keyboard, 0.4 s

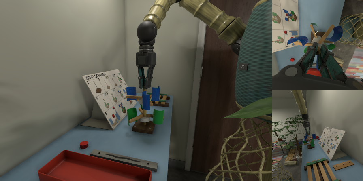R 42 119 613, -2 100 -1, 90 1 -44, 13. Base. Camera 344, 0 23 97, 100 0 0

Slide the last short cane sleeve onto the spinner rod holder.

> f2 x13
